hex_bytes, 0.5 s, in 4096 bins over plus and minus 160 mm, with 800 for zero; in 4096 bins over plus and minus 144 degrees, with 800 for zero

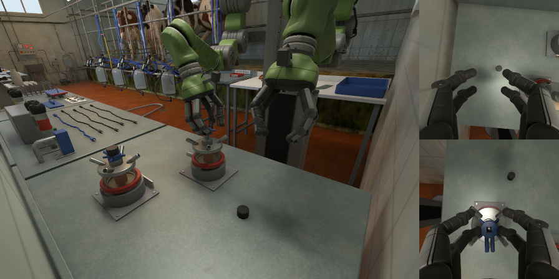R -7 216 529, 30 92 -24, -60 -1 -80, 49, tips 18 -32 146, 18 32 146, -18 22 145, -18 -22 145. L 131 166 362, -24 91 -33, -80 0 60, 46, tips 19 31 147, 18 -30 147, -18 -31 146, -18 31 146. Base. Camera 383, -2 44 90, 100 4 0

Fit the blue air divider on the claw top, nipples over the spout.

7CD7FF8887FF7F97FF9CF800800800800800800800800800800800800800800800800800800A2D800800800800800800800800800800800800800800800
